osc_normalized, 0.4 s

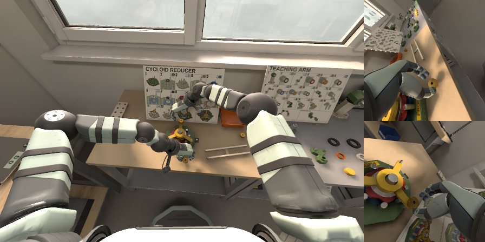R 594 13 80, 1 0 -100, 0 100 0, 29, tips 13 18 104, 20 59 105, 5 60 105, -8 34 56. L 386 -20 36, 0 0 -100, -26 97 0, 31, tips 13 -17 104, 20 -61 106, 5 -61 105, -8 -34 55. Base. Head 0 52. Camera 132 0 644, 62 0 -79, -1 -100 0

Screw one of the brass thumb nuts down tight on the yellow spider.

[-0.215, -0.069, 0.005, 0.000, 0.000, 0.000, 0.28, 0.010, 0.005, -0.003, 0.000, 0.000, 0.000, 0.000, 0.000, 0.000, 0.000, 0.000, 0.000, -0.001, -0.001, 0.000, 0.000, 0.000, 0.000, 0.23, 0.000, 0.000, 0.000, 0.000, 0.000, 0.000, 0.000, 0.000, 0.000, 0.000, 0.000, 0.000, 0.000, 0.000, 0.000, 0.000, 0.000]
